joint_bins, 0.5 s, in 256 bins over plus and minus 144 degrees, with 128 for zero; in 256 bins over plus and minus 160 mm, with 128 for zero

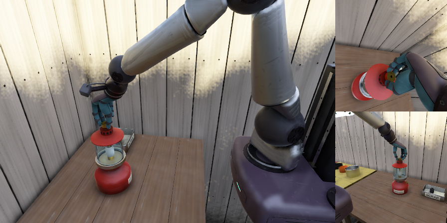R joints -25 27 -39 103 0 23 31, 579 -97 1096, 0 1 -100, 81 -59 -1, 21, tips 13 30 124, 22 64 125, 4 67 125, -12 61 122, -28 62 109. Torso joints 769. Base. Camera 311 483 1457, 8 -88 -46, -100 -9 1

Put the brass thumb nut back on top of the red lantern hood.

123 147 115 109 136 164 168 17 129 128 128 128 128 128 128 128 128 128 128 128 128 128 128 128 128 128 128
